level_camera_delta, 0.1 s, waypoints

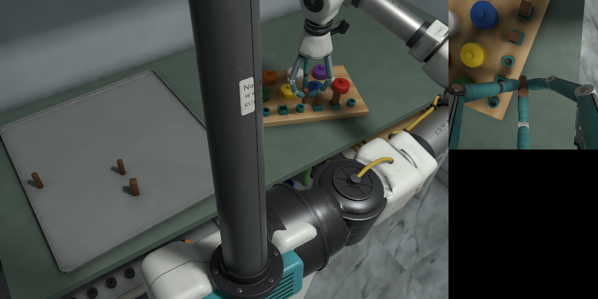R 208 706 842, 4 99 13, 0 13 -99, 10, tips 0 -12 199, 10 6 200, -10 6 200. Base. Camera 836, 0 74 67, 100 0 0

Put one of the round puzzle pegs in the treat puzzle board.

R590500539504491497490t500504499i494496498m507496498 B500500500
